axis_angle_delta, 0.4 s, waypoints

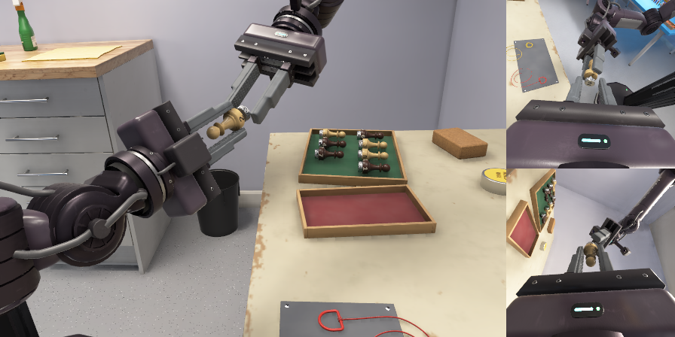R 443 284 193, -15 98 14, -40 -18 90, 26. L 437 319 202, 12 -83 -55, -96 -23 15, 31. Camera 803 -10 350, -67 61 -43, 69 72 -5

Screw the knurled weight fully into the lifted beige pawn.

right position: 0.0 0.1 0.1; rotation: 0.13 -0.98 -0.13 49.0; gripper: 0.0
left position: 0.2 0.4 -0.4; rotation: -0.39 0.82 0.42 49.8
